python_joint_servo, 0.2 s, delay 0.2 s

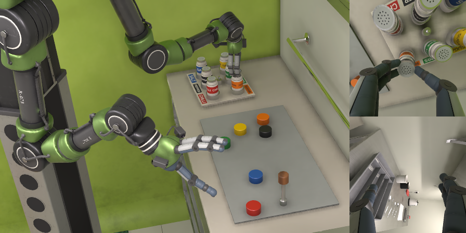R joints 9 -15 142 4 -88 -4, 531 -257 405, 98 -6 -20, 20 -2 98, 126, tips 0 -75 146, 12 74 147, -12 74 147. L joints 53 10 84 -28 -63 -134, 357 660 109, 0 0 -100, -5 100 0, 26, tips 0 21 143, 12 -22 146, -12 -23 146. Torso joints 753. Base. Camera 836 -1209 1246, -31 76 -57, 95 31 -10
right.servo_j([0.160, -0.265, 2.472, 0.070, -1.532, -0.066])
right.gripper.move(0.126)
right.move_thumb(0.000, -0.075, 0.146)
right.move_index(0.012, 0.074, 0.147)
right.move_middle(-0.012, 0.074, 0.147)
left.servo_j([0.923, 0.173, 1.468, -0.483, -1.103, -2.338])
left.gripper.move(0.026)
left.move_thumb(0.000, 0.021, 0.143)
left.move_index(0.012, -0.022, 0.146)
left.move_middle(-0.012, -0.023, 0.146)
torso.move(0.753)
base.move(0.000, 0.000, 0.000)

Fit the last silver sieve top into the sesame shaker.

left.servo_j([0.922, 0.174, 1.434, -0.492, -1.073, -2.319])
left.gripper.move(0.011)
left.move_thumb(0.000, -0.008, 0.130)
left.move_index(0.012, 0.005, 0.135)
left.move_middle(-0.012, 0.006, 0.134)
